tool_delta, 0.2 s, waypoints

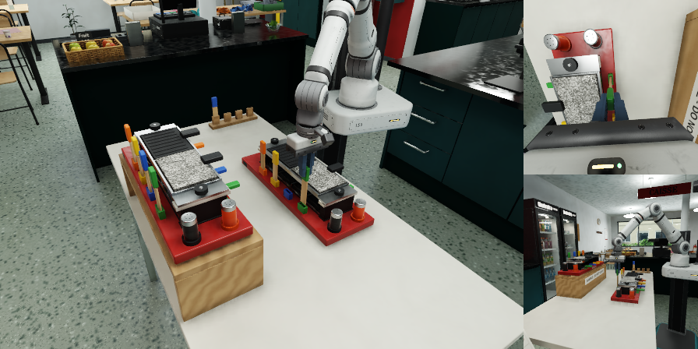R 124 542 823, 0 100 0, -87 0 -50, 11. Base. Camera 719, 0 56 83, 100 0 0

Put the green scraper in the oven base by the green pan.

R500500512499500499489 B500500500
